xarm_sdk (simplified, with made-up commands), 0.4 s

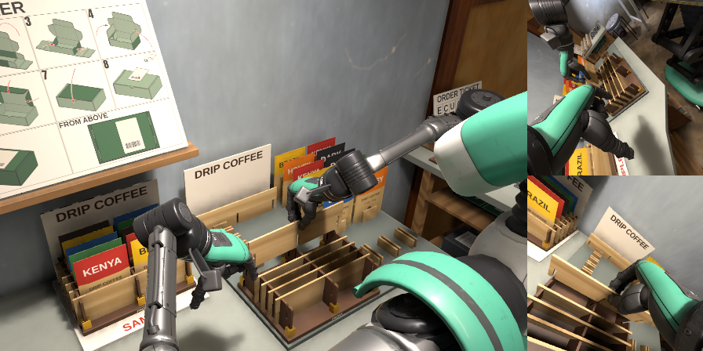R 478 46 167, 12 0 -99, 99 -2 12, 0, tips 15 40 124, 23 53 126, 6 53 125, -10 43 56, -21 40 52. L 385 285 185, 17 -1 -99, 0 100 0, 72, tips 15 12 123, 15 -106 124, 6 -44 75, -10 -40 66, -21 -39 59. Base. Camera -143 596 784, 69 -50 -52, -58 -81 2
right.set_servo_cartesian([477.8, 46.5, 166.8, 173.4, 0.0, 88.9])
right.set_gripper_position(0)
right.move_thumb(14.8, 39.6, 123.7)
right.move_index(23.2, 53.2, 125.6)
right.move_middle(6.2, 53.5, 124.7)
right.move_ring(-10.0, 42.6, 56.3)
right.move_little(-21.0, 40.3, 52.3)
left.set_servo_cartesian([385.4, 284.5, 184.8, -179.7, 9.8, 179.8])
left.set_gripper_position(634)
left.move_thumb(15.2, 11.9, 122.8)
left.move_index(15.0, -105.5, 123.7)
left.move_middle(6.1, -43.8, 74.7)
left.move_ring(-10.0, -40.1, 65.7)
left.move_little(-21.3, -39.0, 59.1)
base.move(0.0, 0.0, 0.0)

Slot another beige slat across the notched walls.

right.set_servo_cartesian([477.9, 45.2, 156.4, 173.9, -1.1, 88.4])
right.move_thumb(17.3, 57.1, 116.4)
right.move_index(21.0, 42.7, 121.4)
right.move_middle(5.2, 44.7, 120.1)
right.move_ring(-10.6, 42.1, 56.6)
right.move_little(-20.6, 40.5, 52.5)
left.set_gripper_position(630)
left.move_thumb(15.7, 11.2, 123.1)
left.move_index(15.7, -105.2, 123.5)
left.move_middle(6.1, -43.8, 74.6)
left.move_ring(-10.1, -40.3, 64.9)
left.move_little(-21.0, -39.0, 59.1)
base.move(0.1, 0.0, 0.0)
